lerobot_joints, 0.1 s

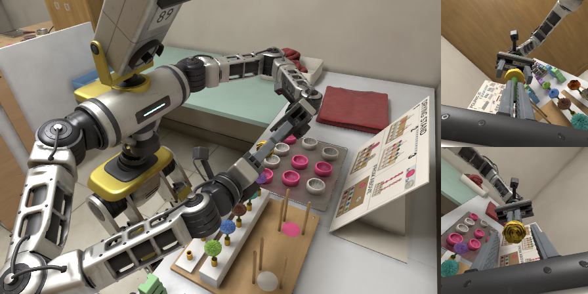R joints 68 46 -67 109 -30 32 -125, 420 19 1096, 0 100 0, 57 0 82, 54. L joints 85 63 -89 108 -1 45 -149, 421 80 1096, 0 -100 -1, -56 0 -83, 5. Torso joints 369. Base. Camera 655 -426 1489, -49 63 -60, 81 59 -4
{"right_j1.pos": 68.0, "right_j2.pos": 45.8, "right_j3.pos": -67.4, "right_j4.pos": 109.2, "right_j5.pos": -30.2, "right_j6.pos": 32.2, "right_j7.pos": -124.7, "right_grip.pos": 49, "left_j1.pos": 85.1, "left_j2.pos": 62.9, "left_j3.pos": -88.7, "left_j4.pos": 108.0, "left_j5.pos": -1.3, "left_j6.pos": 44.7, "left_j7.pos": -148.5, "left_grip.pos": 5, "t1.pos": 368.8, "forward.pos": 0.0, "left.pos": 0.0, "turn_left.pos": 0.0}

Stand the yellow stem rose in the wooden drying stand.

{"right_j1.pos": 68.6, "right_j2.pos": 44.6, "right_j3.pos": -68.1, "right_j4.pos": 109.0, "right_j5.pos": -31.0, "right_j6.pos": 31.2, "right_j7.pos": -124.0, "right_grip.pos": 49, "left_j1.pos": 84.9, "left_j2.pos": 61.9, "left_j3.pos": -88.5, "left_j4.pos": 108.4, "left_j5.pos": -1.5, "left_j6.pos": 43.3, "left_j7.pos": -148.3, "left_grip.pos": 5, "t1.pos": 368.8, "forward.pos": 0.0, "left.pos": 0.0, "turn_left.pos": 0.0}
